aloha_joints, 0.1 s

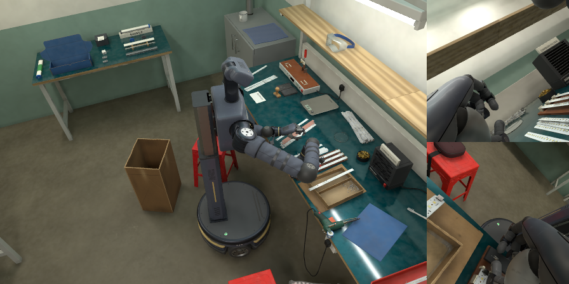R joints 73 40 -101 104 94 -94 -135, 377 -196 772, 9 4 -99, -93 -34 -10, 5, tips 18 33 107, 18 61 108, 6 44 74, -10 40 66, -22 39 59. L joints -15 12 -29 116 -81 -16 82, 476 48 841, 82 -23 -53, -51 14 -85, 8, tips 17 -31 107, 18 -63 108, 7 -44 74, -10 -40 66, -21 -39 59. Torso joints 655. Base. Camera -104 -1379 2293, 1 72 -70, 99 -11 -10
[-0.261, 0.211, -0.512, 2.023, -1.419, -0.282, 1.437, 0.08, 0.017, -0.031, 0.107, 0.018, -0.063, 0.108, 0.007, -0.044, 0.074, -0.010, -0.040, 0.066, -0.021, -0.039, 0.059, 1.275, 0.689, -1.757, 1.809, 1.646, -1.645, -2.347, 0.05, 0.018, 0.033, 0.107, 0.018, 0.061, 0.108, 0.006, 0.044, 0.074, -0.010, 0.040, 0.066, -0.022, 0.039, 0.059, 0.655, 0.000, 0.000, 0.000]

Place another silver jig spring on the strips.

[-0.260, 0.211, -0.512, 2.022, -1.419, -0.282, 1.437, 0.08, 0.017, -0.030, 0.107, 0.018, -0.062, 0.108, 0.007, -0.044, 0.074, -0.010, -0.041, 0.065, -0.022, -0.039, 0.059, 1.271, 0.688, -1.759, 1.805, 1.643, -1.643, -2.350, 0.05, 0.018, 0.032, 0.106, 0.018, 0.061, 0.108, 0.006, 0.044, 0.073, -0.010, 0.040, 0.066, -0.021, 0.039, 0.058, 0.655, 0.000, 0.000, 0.000]
